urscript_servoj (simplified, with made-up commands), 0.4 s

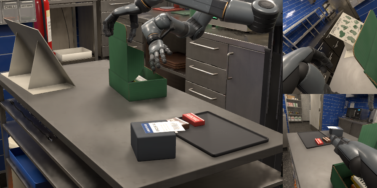R joints 20 27 -32 108 72 -64 -4, 474 41 946, -34 45 -83, 58 79 19, 28, tips 58 103 74, 33 142 97, 6 153 101, -21 140 101. L joints 51 52 -37 94 68 -54 6, 709 152 1113, 19 -15 -97, -78 58 -25, 60, tips 17 -9 124, 27 -85 125, 6 -85 125, -16 -85 121. Torso joints 727. Base. Camera 1140 1725 1404, -29 -91 -30, -95 31 -1
right: servoj([0.3561, 0.4703, -0.5611, 1.8904, 1.2653, -1.1097, -0.0730])
right: rq_move(182)
right: set_thumb([0.058, 0.103, 0.074])
right: set_index([0.033, 0.142, 0.097])
right: set_middle([0.006, 0.153, 0.101])
right: set_ring([-0.021, 0.140, 0.101])
left: servoj([0.8924, 0.9137, -0.6512, 1.6415, 1.1812, -0.9391, 0.0977])
left: rq_move(95)
left: set_thumb([0.017, -0.009, 0.124])
left: set_index([0.027, -0.085, 0.125])
left: set_middle([0.006, -0.085, 0.125])
left: set_ring([-0.016, -0.085, 0.121])
set_torso([0.727])
set_base([0.000, 0.000, 0.0000])

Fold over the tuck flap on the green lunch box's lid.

right: servoj([0.1049, 0.6023, -0.4352, 2.0954, 1.1105, -0.8605, -0.3742])
right: rq_move(183)
right: set_thumb([0.058, 0.104, 0.074])
right: set_ring([-0.022, 0.143, 0.098])
left: servoj([1.1358, 0.6517, -0.8253, 1.4339, 0.8431, -1.1151, 0.5453])
left: rq_move(96)
